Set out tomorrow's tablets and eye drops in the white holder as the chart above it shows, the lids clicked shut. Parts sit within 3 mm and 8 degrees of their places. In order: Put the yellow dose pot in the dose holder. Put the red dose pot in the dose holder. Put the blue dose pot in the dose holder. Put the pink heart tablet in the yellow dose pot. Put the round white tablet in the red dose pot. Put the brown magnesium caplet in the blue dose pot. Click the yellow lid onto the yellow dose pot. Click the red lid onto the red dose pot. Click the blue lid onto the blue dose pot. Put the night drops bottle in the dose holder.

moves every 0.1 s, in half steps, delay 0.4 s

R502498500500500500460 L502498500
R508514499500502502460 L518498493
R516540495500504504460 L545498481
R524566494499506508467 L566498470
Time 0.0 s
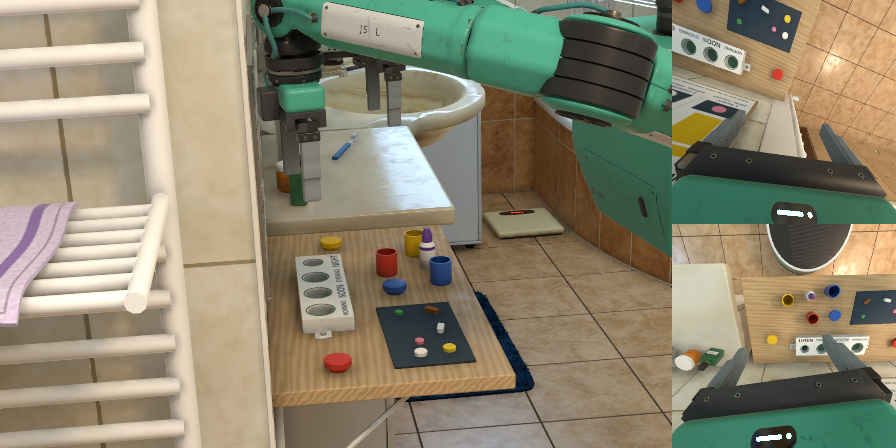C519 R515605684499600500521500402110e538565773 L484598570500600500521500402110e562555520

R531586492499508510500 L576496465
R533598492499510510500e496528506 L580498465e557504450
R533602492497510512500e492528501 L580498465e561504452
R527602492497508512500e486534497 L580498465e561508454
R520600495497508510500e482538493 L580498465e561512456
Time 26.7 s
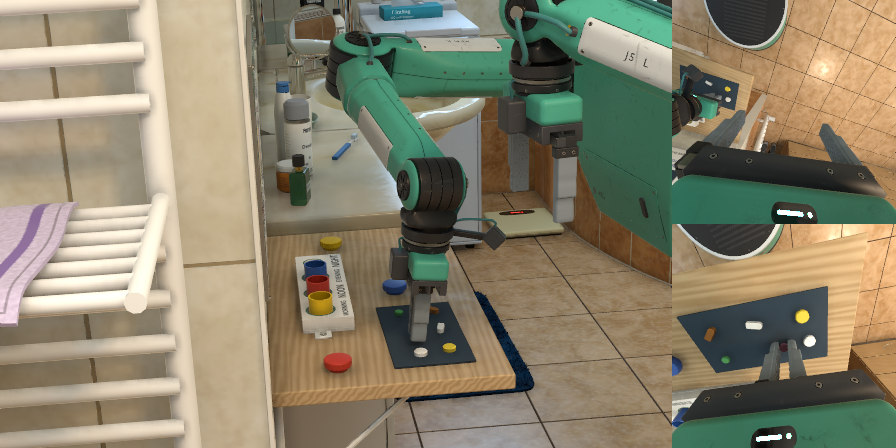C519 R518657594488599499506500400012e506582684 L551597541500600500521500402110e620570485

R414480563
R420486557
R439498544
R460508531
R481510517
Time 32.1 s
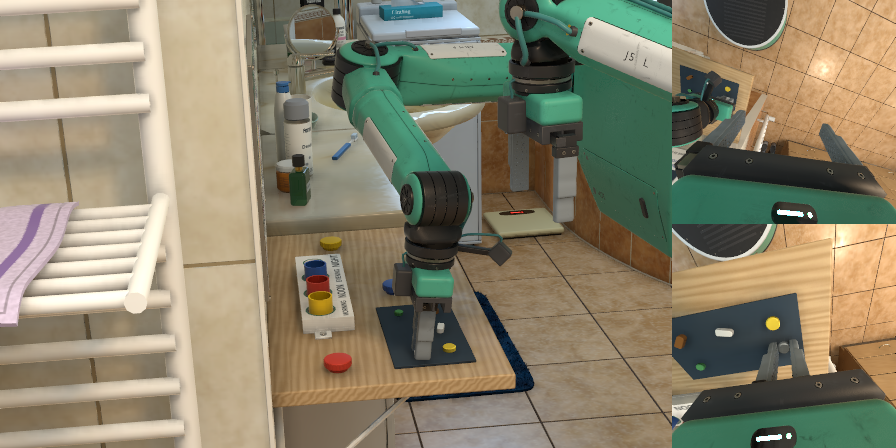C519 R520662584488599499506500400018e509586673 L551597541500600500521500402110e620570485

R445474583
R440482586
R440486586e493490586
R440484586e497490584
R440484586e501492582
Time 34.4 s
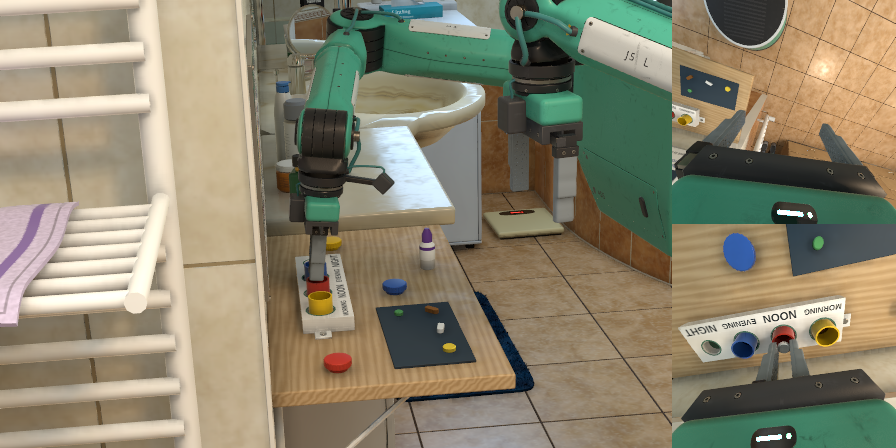C519 R485651631488599499506500400025e506580723 L551597541500600500521500402110e620570485

R551478487498480500500
R561492482498470500500
R567504480500464500500e499494488
R569508480500462500509
R570508478500462500500
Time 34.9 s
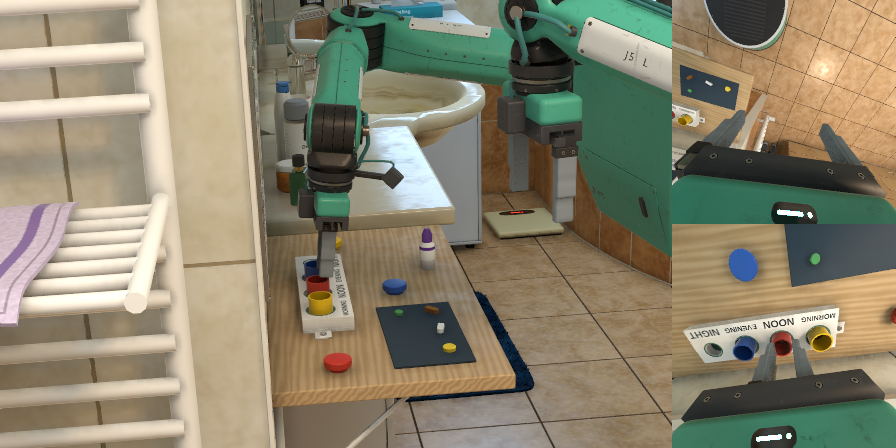C519 R491648629488599498514500401025e507578722 L551597541500600500521500402110e620570485

R569508480500462500500
R569510480500462500500
R569510480500462500500
R567512480498464498500
R561512482498466498500
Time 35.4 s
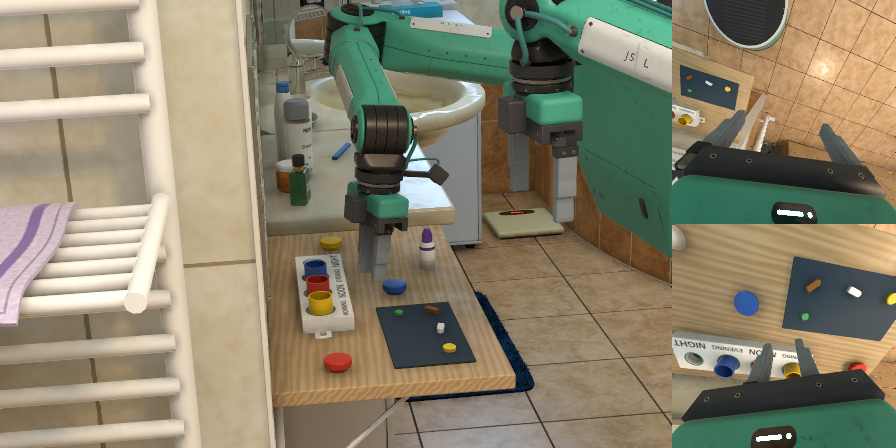C519 R509650623489599494546500411034e506578718 L551597541500600500522500402110e620570485

R547514487500474500500
R531514492500482500500
R516510497500488500500
R506504502
hold
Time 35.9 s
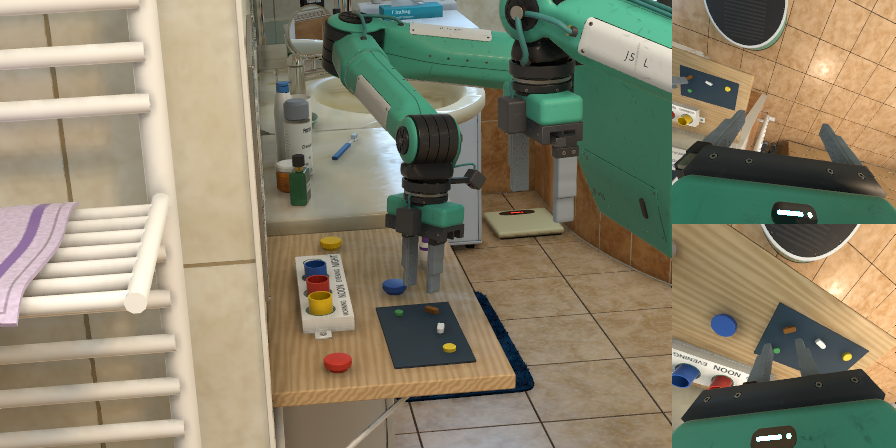C519 R525654618491599491571500430034e505580711 L551597541500600500521500402110e620570485

R502500502
hold
hold
hold
R498514504
R498530504
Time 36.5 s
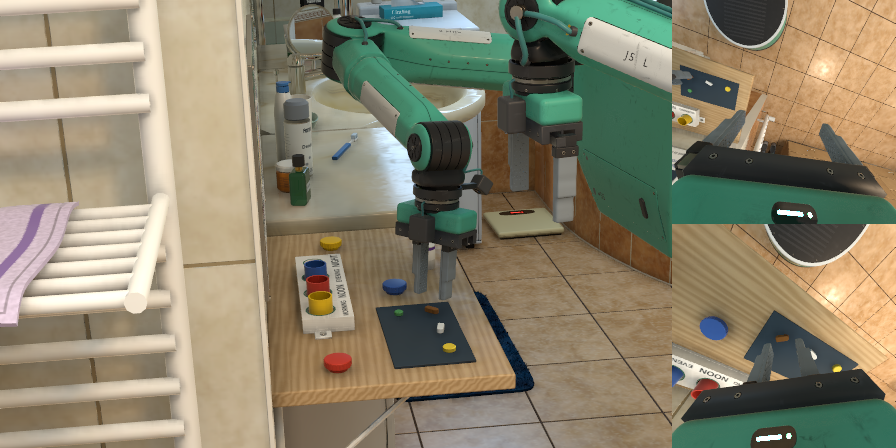C519 R527656618492599491575500434034e505581710 L551597541500600500521500402110e620570485

R500530504
R502520504500500500497
R502510502
R500504502498500500497
hold
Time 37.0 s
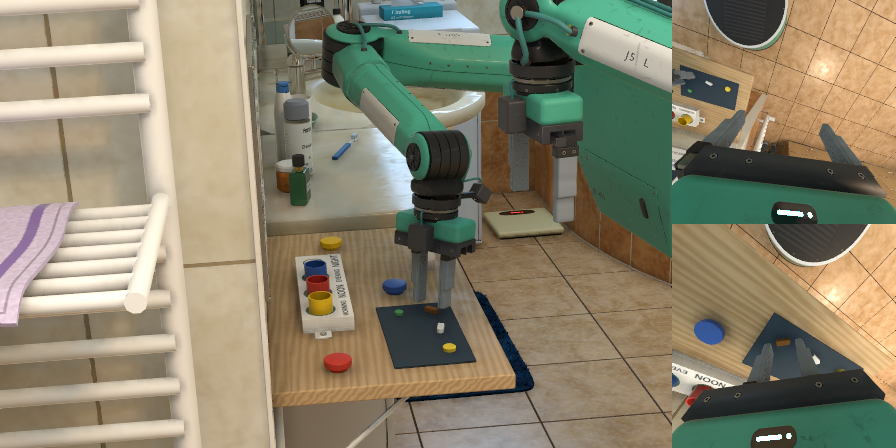C519 R527661618492599491575500434034e504584710 L551597541500600500522500402110e620570485

R502498502500500500497
Re500492494
R502498502500502500497
hold
R502500502500500500497
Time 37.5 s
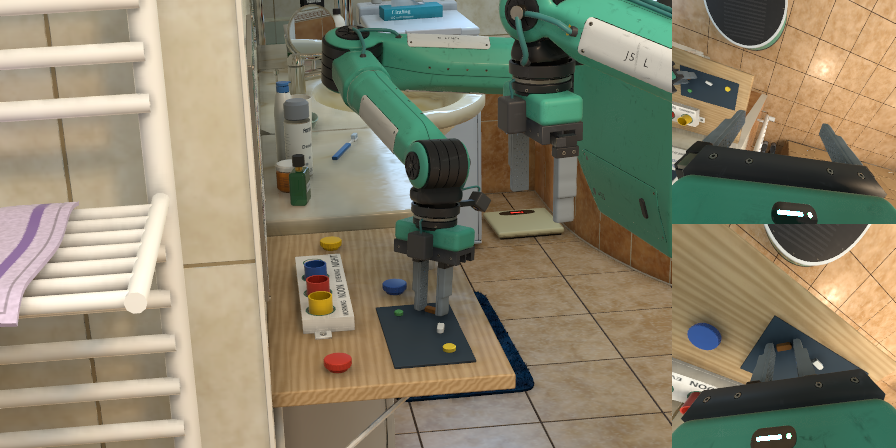C519 R527662618492599491575500434025e504586710 L551597541500600500522500402110e620570485

hold
R496488506500502500500
R483470515500506500496
R466462526500514500509
R449468539500526500500
R437474546500534500500
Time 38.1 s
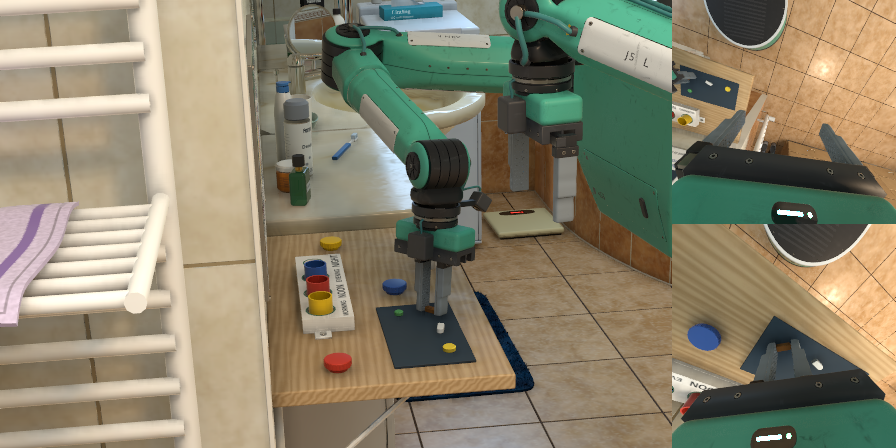C519 R526662618492599491574500433022e504584710 L551597541500600500521500402110e620570485

R433478550500538500500
R431482550500540502500
R431484550500538502500
R431484550500538500500
R433482550500538500500e512490537
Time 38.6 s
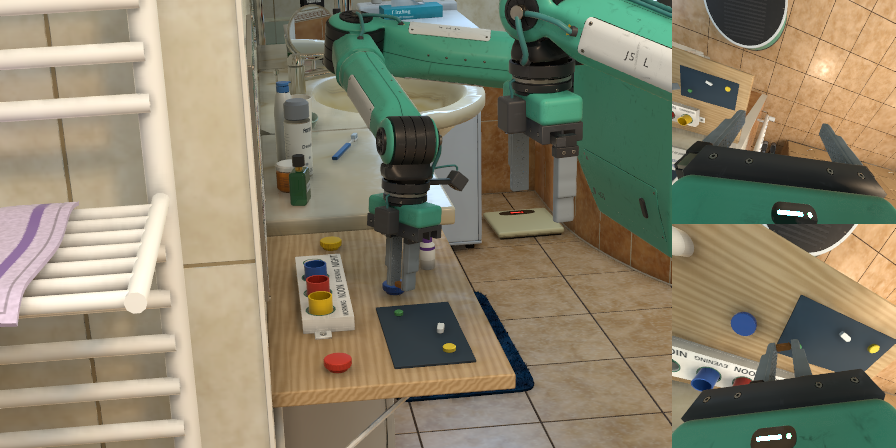C519 R512654628491599493556499417022e506580723 L551597541500600500521500402110e620570485

R433484550502538502500
R435486548502538502500
R445494543500530500500
R460504532500520500500
R477510521500512500500
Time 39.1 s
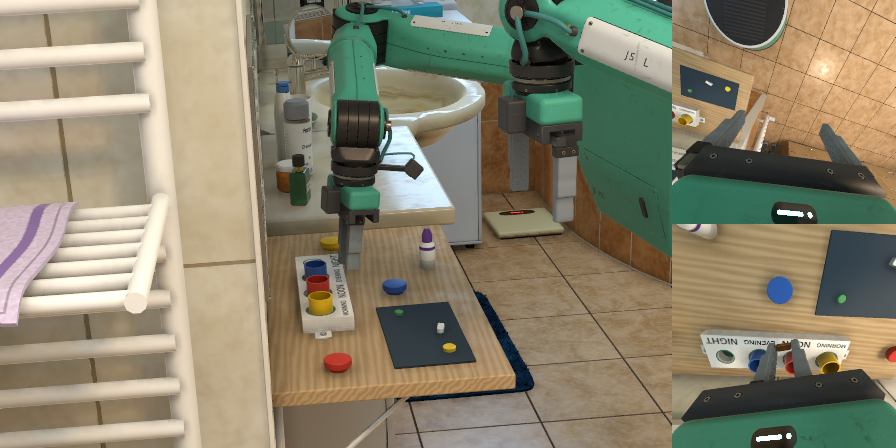C519 R493649640488599497523500403022e510578734 L551597541500600500521500402110e620570485

R491510509
R500506502
hold
hold
R502498502
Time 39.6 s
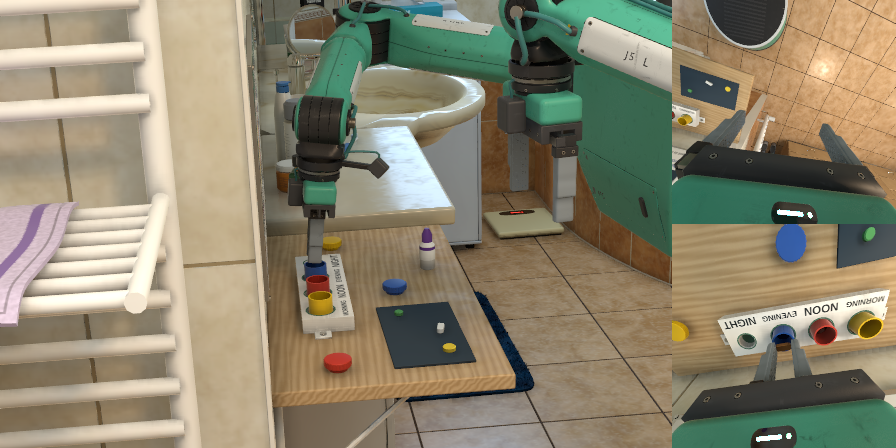C519 R484651647488599499506500400022e511580738 L551597541500600500522500402110e620570485

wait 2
R502500502
R502502502500500500510
R502502502500500500507
R502498504
R503486516
R506476534500500502500
R510482563
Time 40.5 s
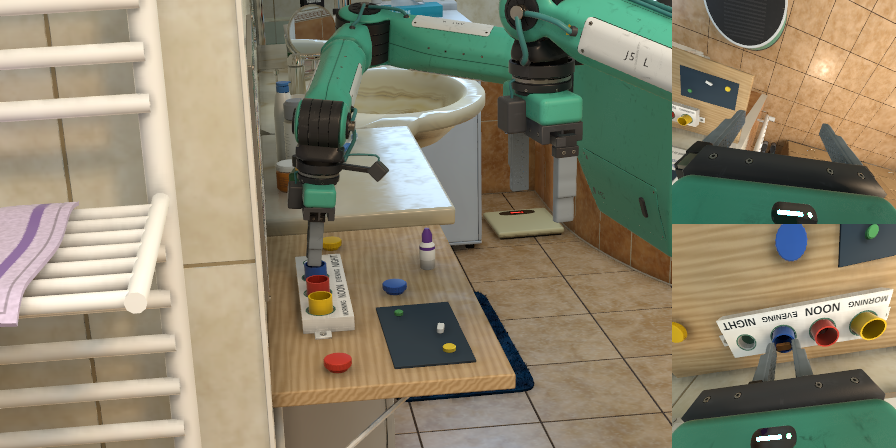C519 R484651647488599499506500400032e511580738 L551597541500600500521500402110e620570485

R513496585500500502500e535498574
R514506597500500504500e543504581
R514510599500500504522e549510583
R516514601500500502500e555514584
R516514599500500502500
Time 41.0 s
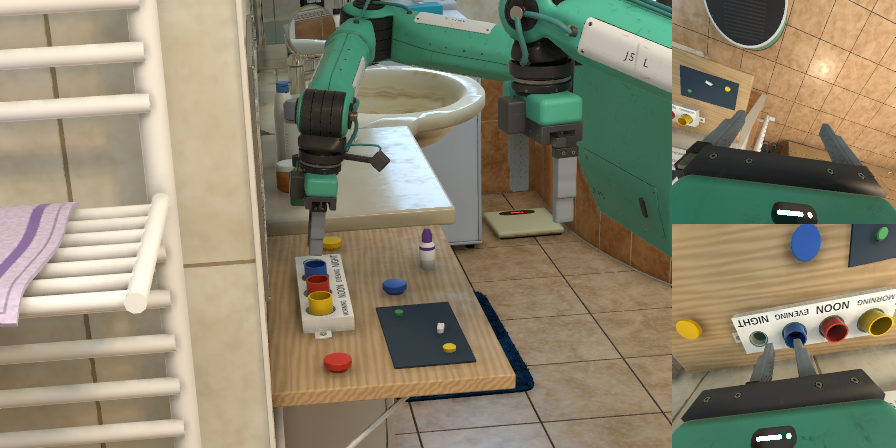C519 R485648657487599499506500400029e516579749 L551598541500600500521500402110e620570485

R516514591500500502500
R513514581502500502500
R508514559502502502500
R506516538
R505512518500500502500
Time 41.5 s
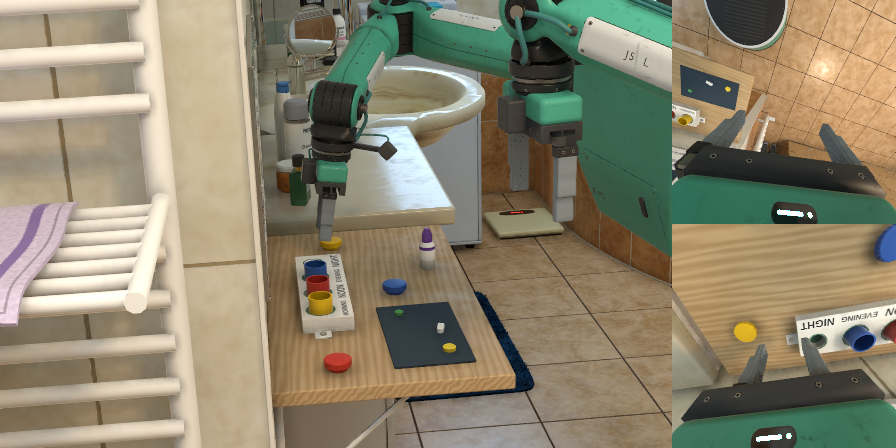C519 R488652683484599498506499400051e531583772 L551597541500600500522500402110e620570485

R504506506
hold
hold
hold
hold
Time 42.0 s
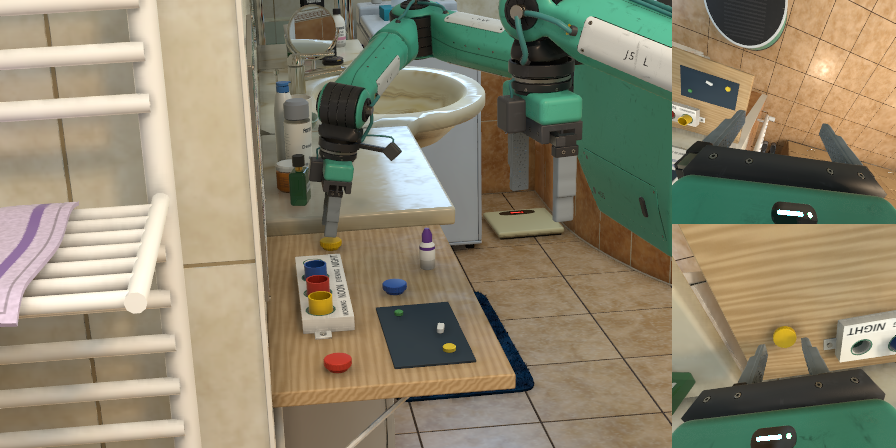C519 R490656694482598498506500400051e538586779 L551597541500600500522500402110e620570485

hold
hold
hold
R500498498
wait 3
R502514498
R500528494
R500526496
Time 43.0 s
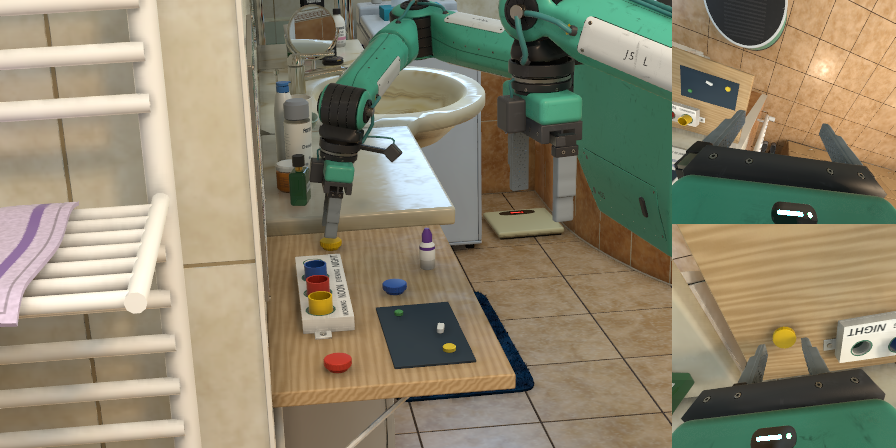C519 R489656694482598499506500400051e538585778 L551597541500600500521500402110e620570485

R500516498500500500491
R502508500
R502504502
hold
hold
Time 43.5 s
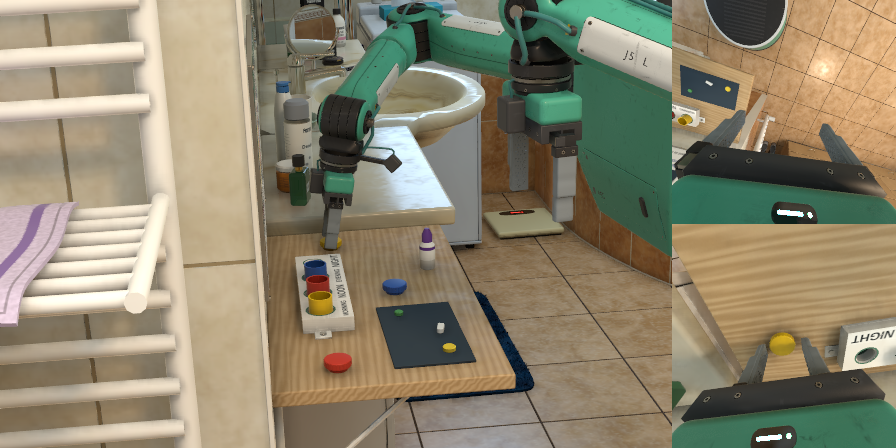C519 R489661693482598499506500400043e536587777 L551597541500600500522500402110e620570485

R502498500500500500487
hold
hold
hold
R502494500
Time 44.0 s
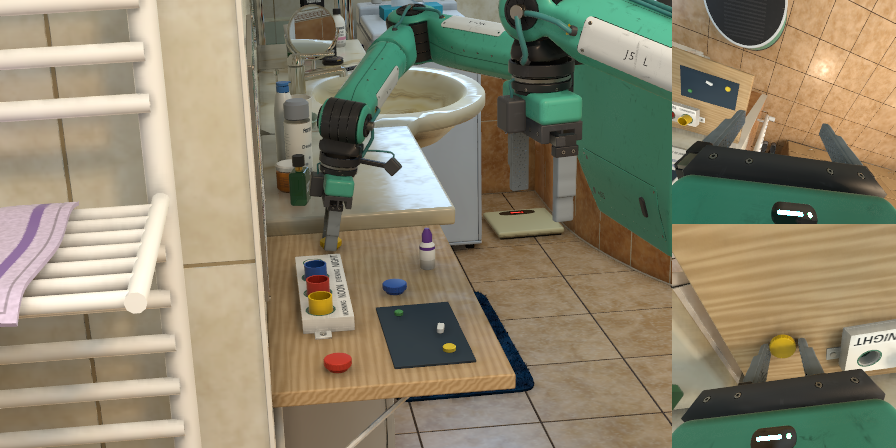C519 R489662693482598499506500400036e536588777 L551597541500600500521500402110e620570485

R502474496e496482494
R501452488e493476490
R498440462
R498444436
R496462414
R496482402
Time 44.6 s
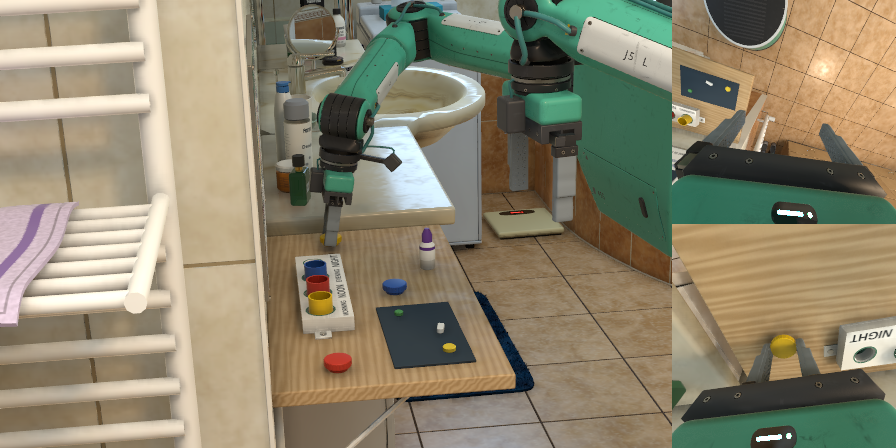C519 R489657692482598499506500400035e536585777 L551597541500600499521499402110e620570485

R497494398e436482408 L502498500
R497494398
R497494398
R497494398
R497494398
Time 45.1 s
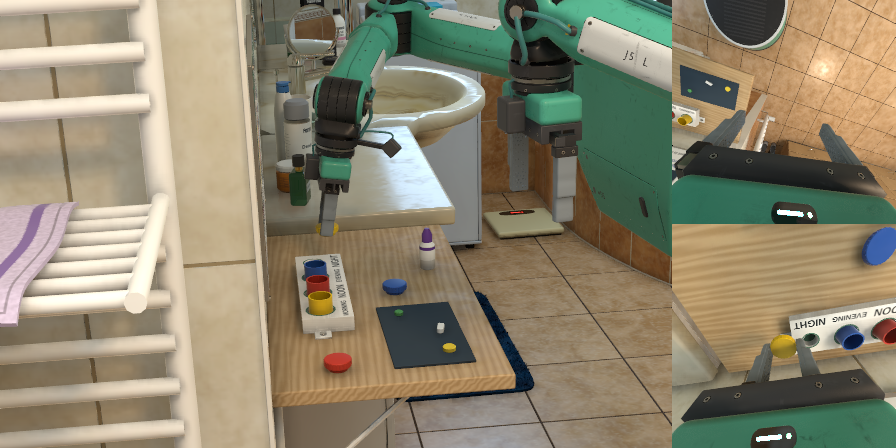C519 R488649669483599499506500400035e522579759 L551597541500600499521499402110e620570485

R497494398
R497496398e470492400
R496496400e476494400
R496496406
R497498416
